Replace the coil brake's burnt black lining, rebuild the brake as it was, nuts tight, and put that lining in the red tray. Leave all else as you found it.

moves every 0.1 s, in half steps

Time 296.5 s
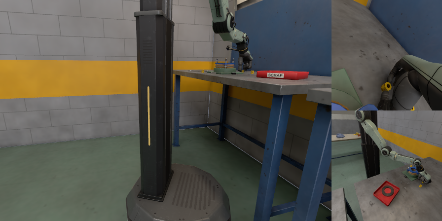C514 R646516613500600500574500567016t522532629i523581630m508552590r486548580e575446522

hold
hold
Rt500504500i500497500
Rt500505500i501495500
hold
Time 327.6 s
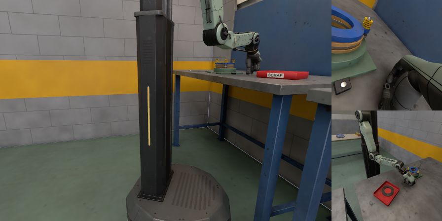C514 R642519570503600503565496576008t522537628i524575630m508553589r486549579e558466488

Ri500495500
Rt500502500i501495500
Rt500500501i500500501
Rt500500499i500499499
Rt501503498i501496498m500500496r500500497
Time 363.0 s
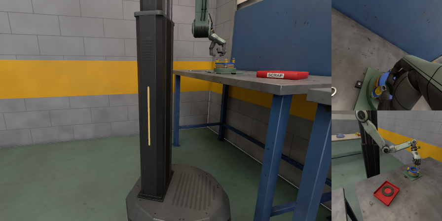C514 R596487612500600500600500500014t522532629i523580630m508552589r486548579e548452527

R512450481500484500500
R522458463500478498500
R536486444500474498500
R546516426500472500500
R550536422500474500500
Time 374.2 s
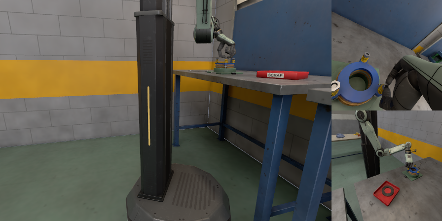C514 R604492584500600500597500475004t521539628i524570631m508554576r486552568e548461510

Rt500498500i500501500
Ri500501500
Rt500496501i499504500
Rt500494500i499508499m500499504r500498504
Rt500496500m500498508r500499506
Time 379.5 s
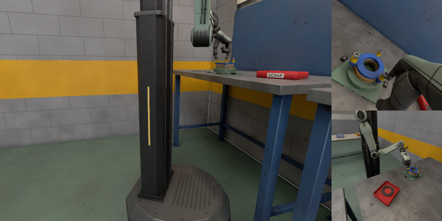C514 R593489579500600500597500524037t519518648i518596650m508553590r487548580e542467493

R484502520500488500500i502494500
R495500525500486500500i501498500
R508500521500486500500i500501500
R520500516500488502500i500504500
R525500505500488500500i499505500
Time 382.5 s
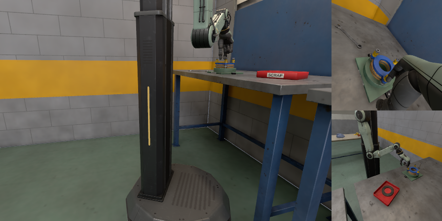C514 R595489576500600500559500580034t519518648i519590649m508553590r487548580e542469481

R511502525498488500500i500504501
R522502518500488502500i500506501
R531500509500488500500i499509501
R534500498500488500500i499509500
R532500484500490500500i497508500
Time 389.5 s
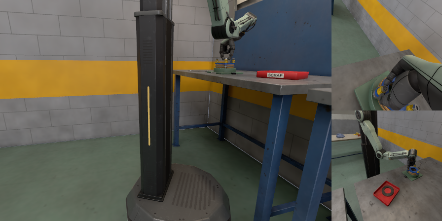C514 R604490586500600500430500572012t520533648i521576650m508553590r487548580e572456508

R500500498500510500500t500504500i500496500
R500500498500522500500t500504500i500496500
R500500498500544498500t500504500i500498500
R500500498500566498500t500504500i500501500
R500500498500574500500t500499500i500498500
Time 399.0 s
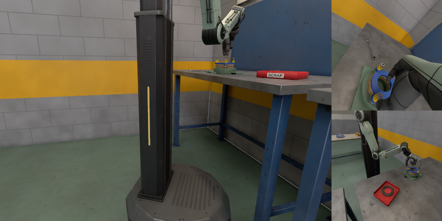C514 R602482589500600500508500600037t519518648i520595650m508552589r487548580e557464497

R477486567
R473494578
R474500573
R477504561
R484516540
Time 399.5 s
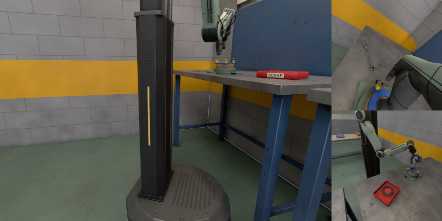C514 R596481608500600499507501600037t519518648i520595650m508552589r487548580e559459509

R492526521
R497526508
R500522500
R502518498
R502516498
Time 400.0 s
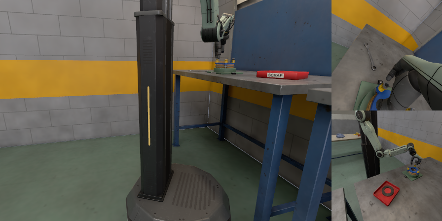C514 R595488610500600500508500600037t519518648i520595650m508552589r487548580e558460509

R500510500
hold
hold
hold
R499500488
R500500478
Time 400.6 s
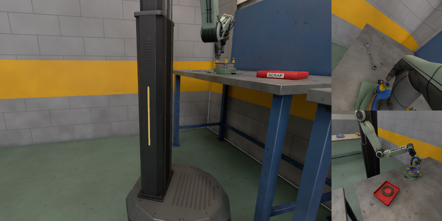C514 R595489609500600500508500600037t519518648i520595650m508552589r487548580e557460508

R509500477
R518500482
R516500478i500494500
R507500473i500493500
R493500473i501491500
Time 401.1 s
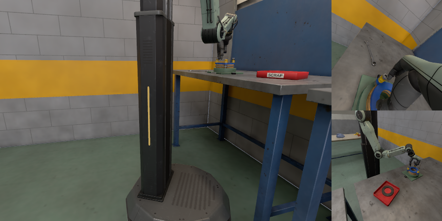C514 R598489603500600500508500600039t519517648i518599650m508552589r487548580e557462504

R479500478i502492500
R473500489i502493500
R470502501
R475502513498498500500i500501501
R484500520i499504500
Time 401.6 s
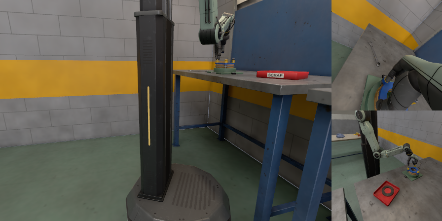C514 R592489601500600500508500600034t519517648i520589650m508552589r487548580e554463502

R497500525i499505500
R507500525i499506500
R518500520i499506500
R528500513i498508500
R532500500i498506500
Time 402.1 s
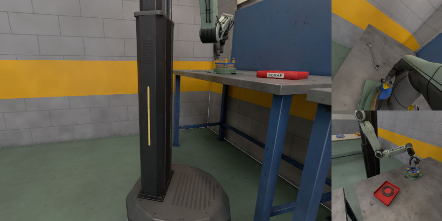C514 R594489607500600500506500600038t519518648i520597650m508552589r487548580e557461506

R529502487
R517500476502500500500i499498500
R507500471i500496500
R493500475i501494500
R482500480i501492500
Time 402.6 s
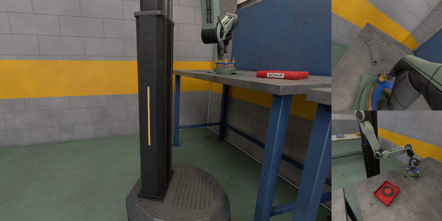C514 R598489602500600501507499600040t519517648i518601650m508552589r487548580e557462503

R473502489i502491500
R466502498i502493500
R467502512498496500500
R478502523i501502501
R497502527i500503500
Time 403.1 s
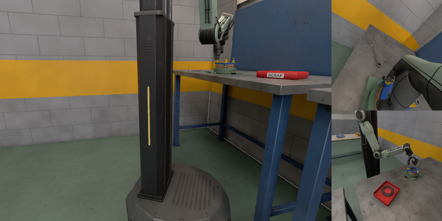C514 R591489602500600500506500600035t519517648i520591650m508552589r487548580e554463502

R509500523i499503500
R518500516i499504500
R527498511i498507500
R532500500
R531502488i498501500
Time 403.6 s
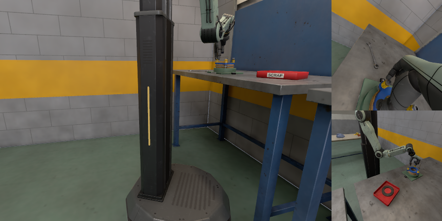C514 R594489607500600500505500600038t519518648i520598650m508552589r487548580e557461506

R520500478i498497500
R509498471i499495500
R495500472500500500500i500493500
R483502478i501492500
R472502487i502491500
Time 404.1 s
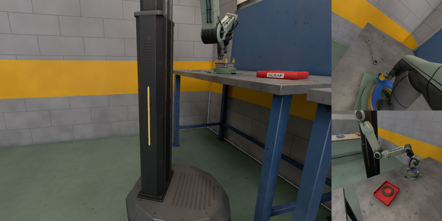C514 R598489601500600500507500600040t519517648i518600650m508552589r487548580e557462502

R466502498i502493500
R469502512
R480502520i500502500
R497502525i500503500
R509500523i499504500
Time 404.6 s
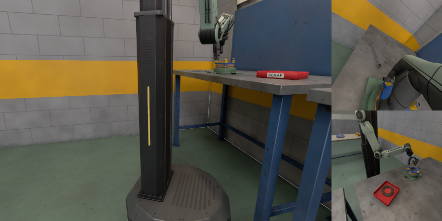C514 R591489604500600500506500600034t519518648i520588649m508552589r487548580e555462503

R518500518i499507500
R525500511i498508500
R532500500i497507500
R533500488i497502500
R522500477500500500500
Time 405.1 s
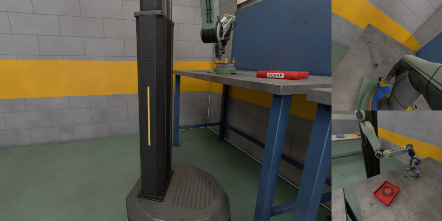C514 R597490606500600500505500600040t519518648i518600650m508552589r487548580e558461506

R509500471i500496500
R493500473i501494500
R481500478i501494500
R472502487i502492500
R468502498
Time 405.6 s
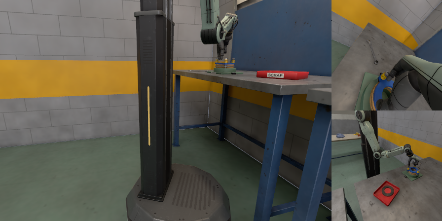C514 R597489600500600500506500600037t519517648i518595650m508552589r487548580e556463502

R469502512i501499501
R478502523i501502501
R495502527500498500500i500503501
R505502526i500503500
R500500520i499505500
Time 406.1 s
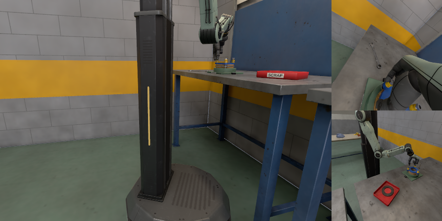C514 R591490605500600500504500600034t519518648i521590650m508552589r487548580e555462505

R496498519i498506500
R510500517
R528500515i500500499
R525498509
Ri500499500
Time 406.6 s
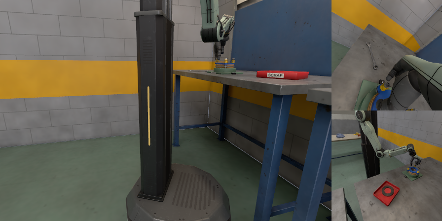C514 R595490610500600500505500600037t519518648i519595650m508552589r487548580e558460509

hold
hold
hold
hold
R483500492
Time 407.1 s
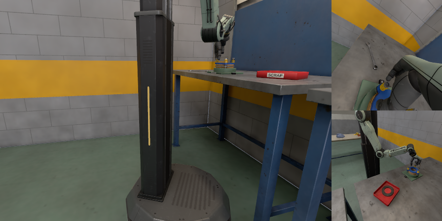C514 R595490609500600500505500600037t519517648i519595650m508552589r487548580e558460508

R465500480
R468500467
R484498464
R503500477
R516502496
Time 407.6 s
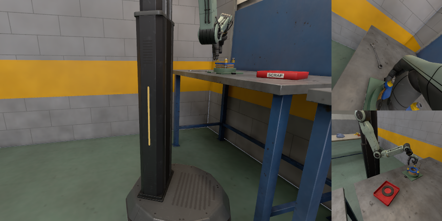C514 R590489602500600500505500600037t519517648i519595650m508552589r487548580e554463502

R516502514
R511500523
R518500520
R528500513i499505500
R532500500
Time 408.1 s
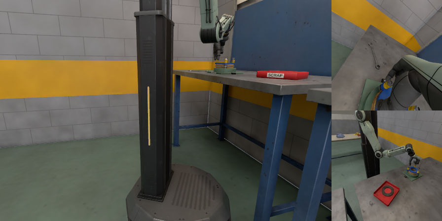C514 R594490607500600500504500600038t519517648i521596650m508552589r487548580e557461506

R529500489i498500499
R520500478i498497499
R507500473i499494500
R493500475i500493500
R483500478i501492500
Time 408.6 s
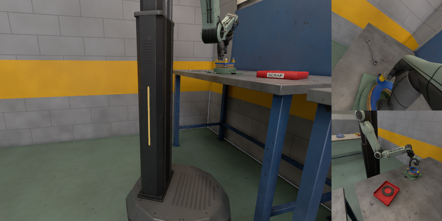C514 R598490602500600500505500600040t519517648i518600650m508552589r487548580e557462503

R472500487i502492500
R466502498i501494500
R469502512i501499500
R480502522i500501500
R497502525i500503500
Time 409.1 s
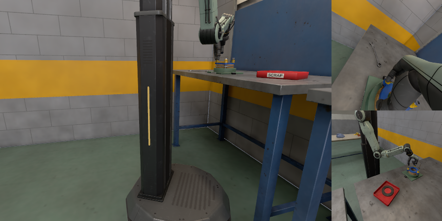C514 R592490602500600500505500600034t519517648i520589649m508552589r487548580e555463502

R507500523i500505501
R516500518i499508501
R526500513i498509501
R532500502i497508500
R533500490
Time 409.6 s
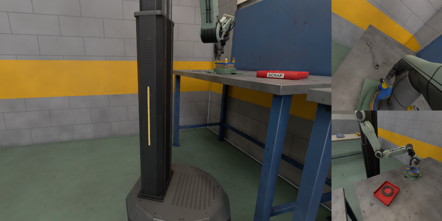C514 R595490607500600500504500600039t519518648i520599650m508552589r487548580e557461506

R522500477i499498500
R511500473i500496500
R508500481i500495500
R509500493i501494500
R510500513i501495500
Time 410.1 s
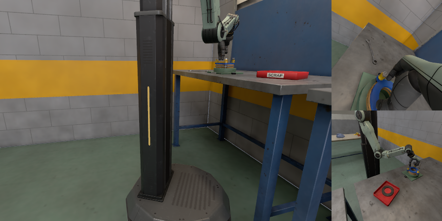C514 R600490602500600500505500600038t519517648i518596650m508552589r487548580e558461504

R507500529i501498500
R502500522i501500500
hold
hold
hold
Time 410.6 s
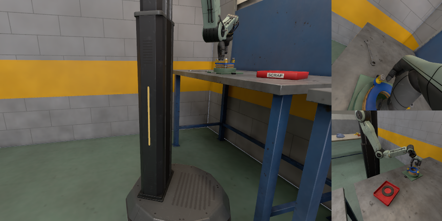C514 R600490606500600500505500600037t519517648i520595650m508552589r487548580e560460507

R491500513500498500500t500501500i500498500
R481500528t500505500i500495500
R478500533500496500500
R481500528t500504500i500495500
R488500517500496500500t500503500i500495500
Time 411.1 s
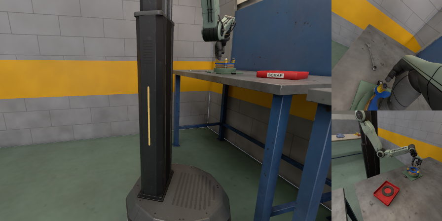C514 R596490612500600500502500600030t519522648i520590650m508552589r487548580e559458511

R496498504500496500500t500503500i500495500
R502498500502496500500t500503500i500495500
R502500500502496500500t500504500i500495500
R500500500500496500500t500504500i500494500
R498500500500496500500t500504500i500494500
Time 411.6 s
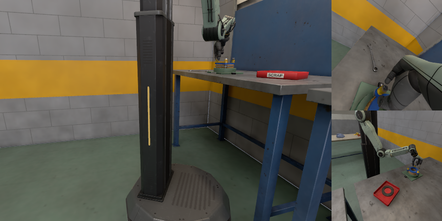C514 R596490613500600500498500600021t519527649i520582650m508552589r487548580e560458512

R500500500500496500500t500504500i501494500
Rt500504500i501494500
R500498498500496500500t500504500i501494500
Rt500504500i500494500
R500500500500496500500t500504500i500494500
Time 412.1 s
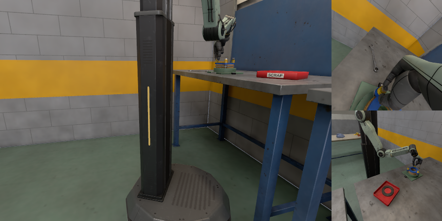C514 R596490613500600500495500600012t520532649i521574651m508552589r487548580e560458512

Rt500505500i500499499
Rt500505500
R500500498500502500500t500505500
R500500498500510500500t500505500
R498500498500522500500t500505500i500501500
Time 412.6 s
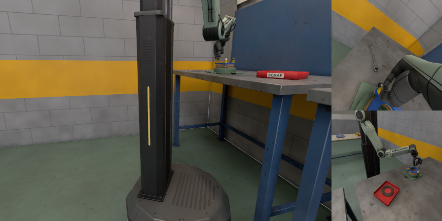C514 R596490613500600500497500600005t520539649i521574650m508552589r487548580e560458512

R498500500500538500500t500506498i501494498
R500500500500550500500t501514495i502484495m500500497r500501497
R500500500500556500500t501512496i502486496m500500496r500500497
R500500500500558498500t502513496i502486496r500500496
R500500498500558498500t503514496i502486496m500500497r500500497
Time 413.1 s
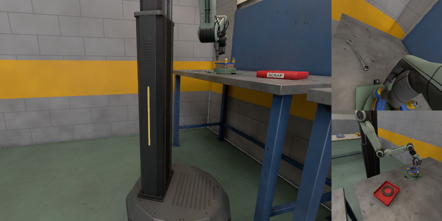C514 R596490613500600500543500591002t518541648i521572650m508552586r487548576e554460509

R500500498500554500500t503515495i502485495m500500497r500501497
R500500498500532500500t504516495i503484495
Ri503483494m500500498r500501498
Rt503517494i503482493
Rt504518494i503481493m500500498
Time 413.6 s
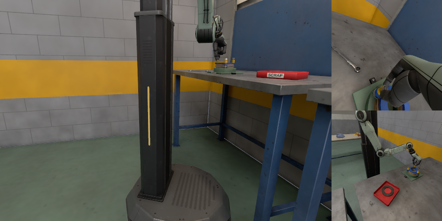C514 R596490613500600500564500577001t519542648i522572650m508552582r487550573e551460510

R498500498500502500500t503519493i503480492r500500499
R498500498500510500500t504520493
R500500498498520500500t504521493i503478492
R500500498498528500500t505522492i504478491m500501499
R498500498500536500500t504523492i504477491r500501499
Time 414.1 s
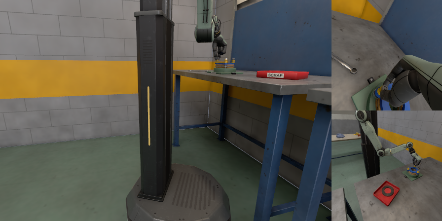C514 R596490613500600500577500564001t519542648i522572650m508553580r487550572e550460512

R498500498500552500500t504524491i504476490
R498500498500562500500
R498500498498542500500t505526490i504474489m500500499r500500499
hold
R500500498500502500500t506528489i505472488m500500499
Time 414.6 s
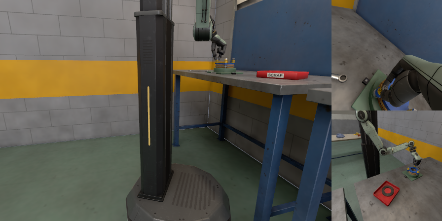C514 R595490613500600500594500535001t518542648i521572649m508553579r487550570e548457518

hold
Rt507530487i505471487m500500499r500500499
R498500500i503470486m500500499
R498500500498508500500t506531486i503469485m500500499r500501499
R500500498498518500500
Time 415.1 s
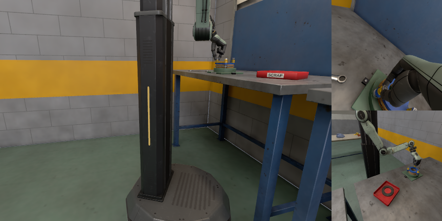C514 R595490613500600500595500533001t519542648i521571649m508553578r487551569e548457519

R500500498500526500500t508533486i506468485m500500499
R498500498500532500500t508534485i506467484r500500499
R498500498500544500500
R498500498500556500500t509535484i506465483m500500499
R498500498498544500500
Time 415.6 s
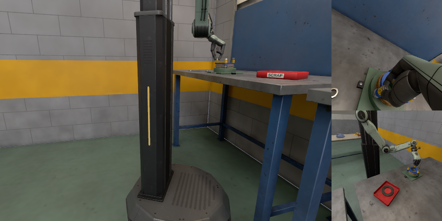C514 R595490613500600501600500496001t517543648i523571650m508553577r487551568e547452527

R498500498498520500500
Rt511536483m500501499
hold
Rt511532486i506469485r500501499
Rt505515495i502485495r500500499
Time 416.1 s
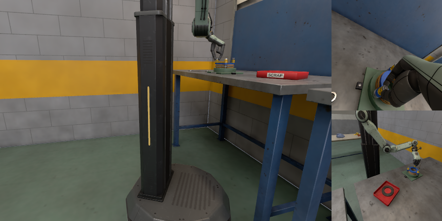C514 R595490613501600500599499488002t517542648i521572649m508554576r487552568e548450530

Rt500499500i501500500m500499501r500499500
Ri501500500r500499501
Ri500501500r500500501
R500500498t500499500
R500500498t500498500i499500500
Rt501493500i499504499m500500502r500499502
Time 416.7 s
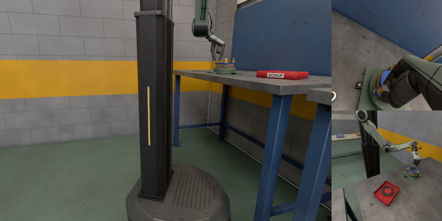C514 R595490613500600500599500488006t516539648i522575650m508553577r487551568e548450530

Rt502489500i498510499m500501504r500498506
Rt502488500i497515499m500499505r500499506
Rt502489500i499513500m500497506r500499507
Rt501489501i500510501m500499508r500499505
Rt501491501i500507501r500499504
